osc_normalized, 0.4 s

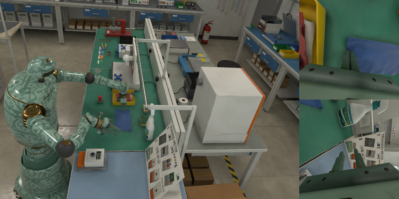R 575 -200 970, 87 0 -50, 50 -2 87, 30. L 639 227 817, 5 -11 -99, -2 -99 11, 2. Base. Camera 534 -1404 2107, 15 80 -58, 99 -12 9

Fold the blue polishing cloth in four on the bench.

[0.000, 0.000, 0.000, 0.000, 0.000, 0.000, 0.45, 0.007, 0.002, 0.028, 0.012, 0.006, -0.001, 0.79, 0.000, 0.000, 0.000]
